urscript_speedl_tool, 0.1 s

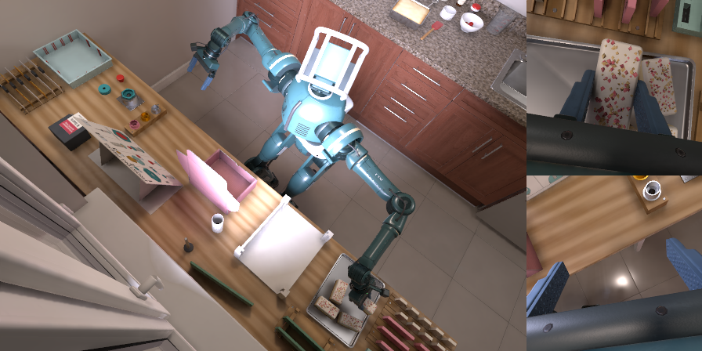R -146 1086 1003, -46 83 -32, -57 0 82, 110. L 573 1253 101, 41 83 -37, -67 0 -74, 43. Base. Camera 1357, 12 89 44, 99 -14 0

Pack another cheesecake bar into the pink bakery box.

speedl(in_tool([0.000, 0.000, 0.000, 0.00, 0.00, 0.00]), a=5) # right
rq_move(0) # right
speedl(in_tool([-0.132, 0.008, -0.185, -0.36, -0.09, 0.51]), a=5) # left
rq_move(163) # left
set_base([0.000, 0.000, 0.00])
